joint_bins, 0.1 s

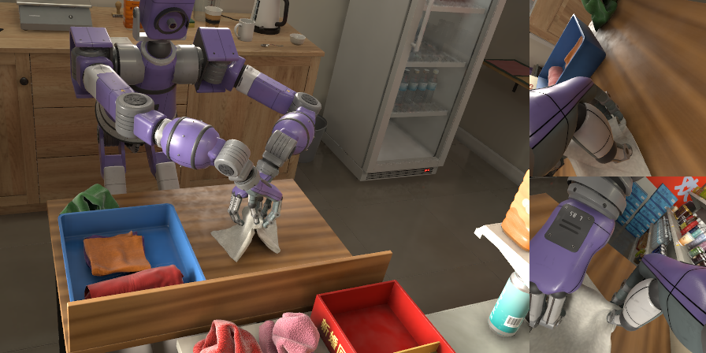R joints 120 -7 -90 38 115 -60 -53, 610 167 88, 7 2 -100, 1 100 2, 0, tips 14 34 125, 20 50 125, 4 49 126, -13 47 122. L joints 94 55 -66 104 89 -62 -55, 526 168 31, 28 10 -95, 1 99 10, 37, tips 15 -21 124, 21 -73 125, 4 -73 125, -12 -73 121. Torso joints 340. Base. Camera 1634 -404 927, -75 41 -52, 39 91 16

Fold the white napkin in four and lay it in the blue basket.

128 128 128 128 128 128 128 0 128 128 128 128 128 128 128 128 128 128 128 128 128 128 128 128 128 128 128 79 128 128 128 128 129 128 128 129 128 128 129 128 128 128 128 128
